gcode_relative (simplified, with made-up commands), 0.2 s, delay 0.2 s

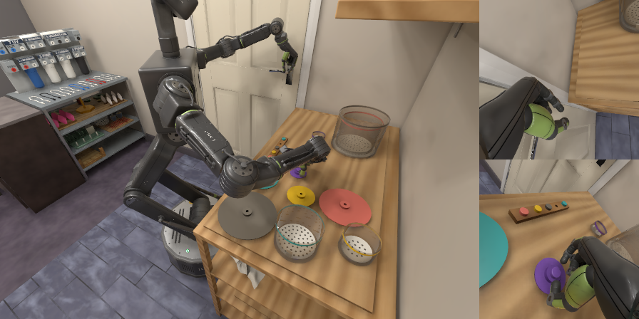R 487 -216 31, 1 4 -100, 20 98 4, 18, tips 17 23 107, 17 71 108, 7 42 71, -10 41 65, -22 40 57. L 564 362 260, -17 0 -99, -99 0 17, 3, tips 15 -33 124, 16 -60 126, 7 -43 74, -10 -40 66, -21 -39 60. Base. Camera 190 -873 635, 6 78 -62, 99 -10 -3

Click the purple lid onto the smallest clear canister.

T1 G91 G1 X0.0 Y-0.3 Z-6.8 A0.0 B0.0 C0.0 S20.6
T2 G91 G1 X0.0 Y0.0 Z0.0 A0.0 B0.0 C0.0 S3.7
